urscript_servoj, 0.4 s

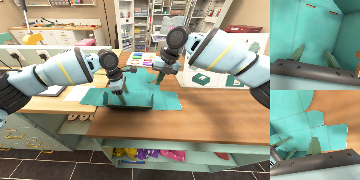R joints 127 27 -79 79 98 -93 57, 596 -117 941, 2 20 -98, -6 -98 -20, 0. L joints 124 25 -87 87 99 -81 -31, 558 51 877, -2 -26 -97, -100 6 0, 70. Torso joints 314. Base. Head 0 42. Camera 225 0 1221, 74 0 -67, 0 -100 0
servoj([2.2217, 0.4715, -1.3871, 1.3786, 1.7024, -1.6295, 0.9969]) # right
rq_move(255) # right
servoj([2.1694, 0.4285, -1.5100, 1.5166, 1.7236, -1.4158, -0.5491]) # left
rq_move(93) # left
set_torso([0.314])
set_base([0.000, 0.000, 0.0000])
set_head([0.0000, 0.7339])

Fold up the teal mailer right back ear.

servoj([2.1966, 0.4053, -1.4770, 1.1272, 1.5644, -1.6822, 0.7105]) # right
servoj([2.1538, 0.4247, -1.5204, 1.5104, 1.7162, -1.4060, -0.5521]) # left
rq_move(92) # left
set_head([0.0021, 0.7336])
